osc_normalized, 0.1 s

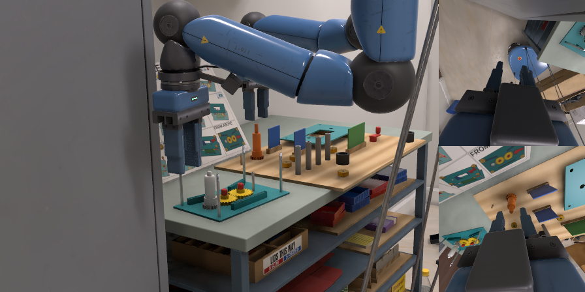R 556 -313 127, 0 0 -100, -30 -95 0, 36. L 370 289 173, 0 0 -100, 0 -100 0, 39. Base. Camera -204 1116 451, 51 -83 -24, -86 -51 -4

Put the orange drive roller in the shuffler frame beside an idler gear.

[0.000, 0.003, -0.031, 0.000, 0.000, 0.000, 0.24, 0.000, 0.000, 0.000, 0.000, 0.000, 0.000, 0.18, 0.000, 0.000, 0.000]
